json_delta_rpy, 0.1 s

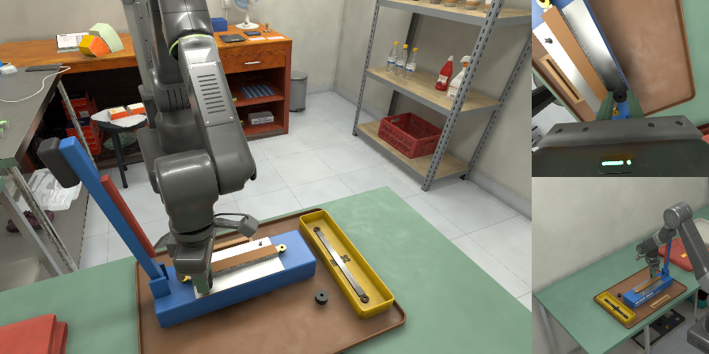R 576 -90 95, 0 0 -100, 90 -44 0, 24. Base. Camera 928 -133 573, -73 35 -59, 44 90 -1

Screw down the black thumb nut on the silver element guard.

{"arm": {"rotation": {"roll": 0.2, "pitch": 0.0, "yaw": -11.2}, "grip": 0.16}}
